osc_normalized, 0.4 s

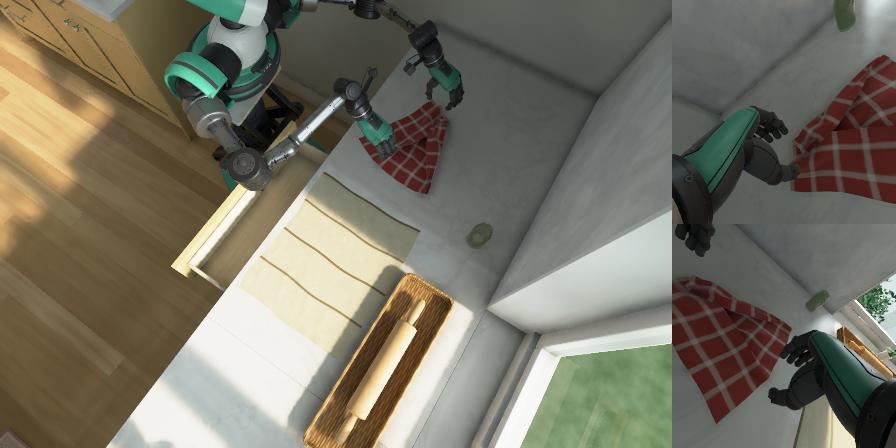R 547 -52 1011, 0 0 -100, 100 -10 0, 50, tips 15 14 124, 21 80 125, 4 79 126, -12 80 122, -28 82 109. L 647 173 1015, 1 -1 -100, -100 8 -1, 51, tips 15 -14 125, 21 -80 125, 4 -80 125, -12 -80 121, -28 -82 109. Base. Camera 775 -691 2082, -19 31 -93, 88 48 -2

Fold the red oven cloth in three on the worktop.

[-0.023, 0.036, -0.032, 0.001, -0.001, -0.087, -0.01, 0.001, 0.007, -0.003, 0.000, -0.006, 0.000, 0.000, -0.006, 0.000, 0.000, -0.006, 0.000, -0.001, -0.007, 0.000, -0.013, 0.026, -0.043, 0.000, 0.001, -0.049, 0.17, 0.000, -0.034, 0.000, -0.001, 0.031, -0.001, 0.000, 0.034, 0.000, 0.000, 0.028, 0.000, 0.008, 0.022, -0.002, 0.000, 0.000, 0.000]
